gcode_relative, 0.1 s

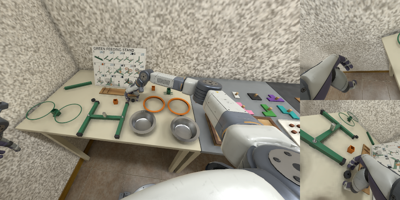R 652 -87 872, 0 0 -100, 45 89 0, 45, tips 15 17 124, 24 77 126, 6 77 126, -10 40 66, -21 39 60. L 458 476 945, 6 0 -100, 2 -100 1, 38, tips 15 -20 124, 24 -73 125, 7 -74 125, -10 -40 66, -22 -39 59. Base. Head -20 46. Camera 126 -27 1403, 65 -23 -72, -34 -94 0

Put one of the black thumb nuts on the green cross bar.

T1 G91 G1 X0.0 Y0.0 Z-1.0 A0.0 B0.0 C0.0 S45.1
T2 G91 G1 X0.0 Y0.0 Z0.0 A0.0 B0.0 C0.0 S38.2
